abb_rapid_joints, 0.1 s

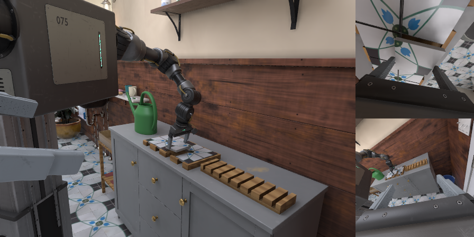R joints -28 62 52 132 -62 38 -97, 345 -348 435, 35 87 -34, 86 -44 -26, 110. L joints 56 78 -103 102 -64 -23 -102, 231 599 74, -23 24 -94, -60 -79 -6, 99. Torso joints 926. Base. Camera 536 -524 505, -26 94 -24, 96 27 2
T_ROB_R: MoveAbsJ [-27.7,62.4,52.1,131.9,-61.6,37.9,-97.2], vmax, fine, tool0;
T_ROB_R: g_MoveTo 110.0;
T_ROB_L: MoveAbsJ [56.3,78.2,-103.1,102.3,-64.0,-23.4,-101.9], vmax, fine, tool0;
T_ROB_L: g_MoveTo 99.3;
Set_torso [926.3];
Set_base [0.0,0.0,0.0];

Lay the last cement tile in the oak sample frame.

T_ROB_R: MoveAbsJ [-27.8,62.4,52.2,131.8,-61.7,38.0,-97.3], vmax, fine, tool0;
T_ROB_L: MoveAbsJ [55.5,77.1,-103.4,101.0,-63.8,-23.6,-101.8], vmax, fine, tool0;
T_ROB_L: g_MoveTo 89.5;
